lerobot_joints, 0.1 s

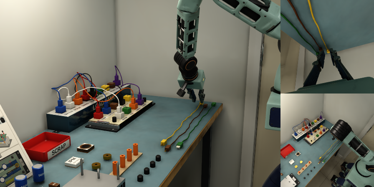R joints -25 52 -42 123 -52 16 -42, 418 -272 49, 1 -70 -72, 100 1 1, 23. Torso joints 378. Base. Camera 20 1166 479, 41 -87 -27, -91 -42 -1
{"j1.pos": -24.7, "j2.pos": 52.3, "j3.pos": -41.5, "j4.pos": 122.6, "j5.pos": -52.5, "j6.pos": 15.9, "j7.pos": -41.8, "grip.pos": 17, "t1.pos": 377.8, "forward.pos": 0.0, "left.pos": 0.0, "turn_left.pos": 0.0}

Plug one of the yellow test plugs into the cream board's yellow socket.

{"j1.pos": -24.0, "j2.pos": 52.5, "j3.pos": -41.8, "j4.pos": 122.4, "j5.pos": -52.8, "j6.pos": 15.4, "j7.pos": -42.0, "grip.pos": 17, "t1.pos": 377.8, "forward.pos": 0.0, "left.pos": 0.0, "turn_left.pos": 0.0}
